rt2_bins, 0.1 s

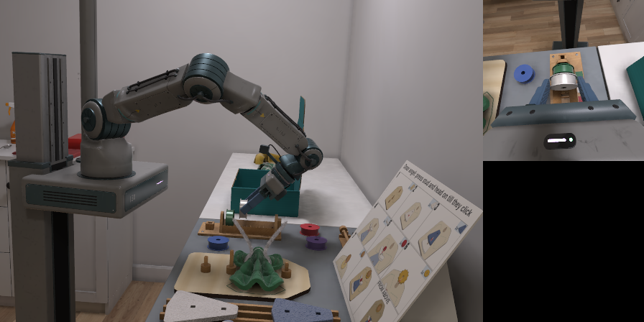R 474 14 80, -70 -10 -70, -15 99 0, 55. Base. Camera 724 -1275 454, -20 96 -18, 98 21 4

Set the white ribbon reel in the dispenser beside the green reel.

0 128 128 126 128 128 128 139 128 128 128
